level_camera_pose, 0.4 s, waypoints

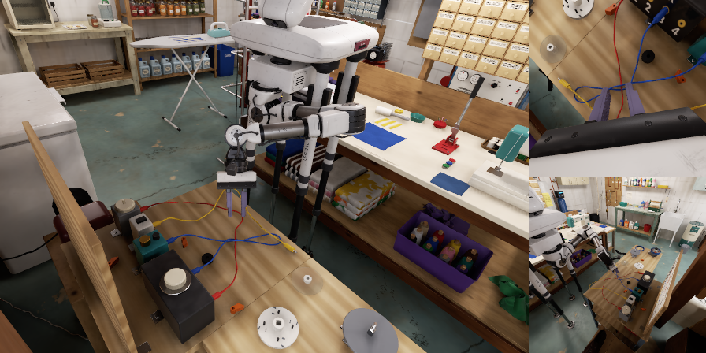R -31 600 658, 8 86 -50, -99 -1 -17, 28. Base. Camera 710, 5 58 82, 100 -9 0
R492650414508586450401499483028 B500500500

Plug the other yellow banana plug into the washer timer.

R515652411529586459419499441028
